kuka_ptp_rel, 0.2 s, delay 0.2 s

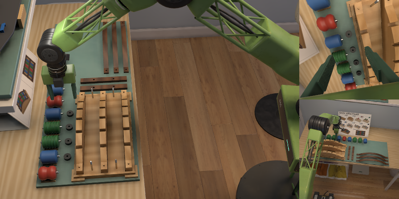R joints -2 50 80 -1 50 -98, 1002 30 930, 0 -1 -100, -98 -18 0, 72. Torso joints 648. Base. Camera 605 1011 2001, 5 -68 -73, -100 -9 1

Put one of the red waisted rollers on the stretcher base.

PTP_REL {A1 1.48, A2 3.01, A3 -4.81, A4 0.07, A5 1.94, A6 -1.52}
